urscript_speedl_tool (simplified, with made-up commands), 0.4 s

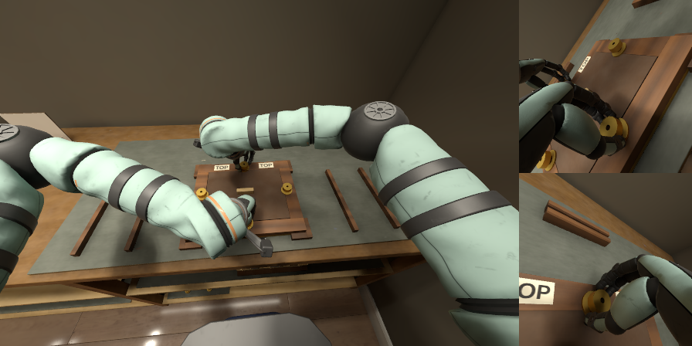R -44 407 397, 0 100 0, 53 0 85, 31, tips 12 17 104, 21 60 105, 5 61 106. L -24 408 200, -1 100 -1, -23 -1 -97, 22, tips 13 -21 104, 20 -56 106, 5 -57 105. Base. Camera 462, 1 75 66, 100 -2 0

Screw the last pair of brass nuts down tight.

right: speedl(in_tool([0.001, -0.001, -0.001, 0.02, 0.00, -1.92]), a=5)
right: rq_move(152)
right: set_thumb([0.002, 0.002, 0.000])
right: set_index([0.000, 0.000, 0.000])
right: set_middle([0.000, 0.000, 0.000])
left: speedl(in_tool([0.000, 0.003, 0.000, -0.02, 0.00, 2.18]), a=5)
left: rq_move(235)
left: set_thumb([0.003, -0.007, -0.003])
left: set_index([0.000, 0.008, -0.003])
left: set_middle([0.000, 0.008, -0.002])
set_base([0.000, 0.000, 0.000])
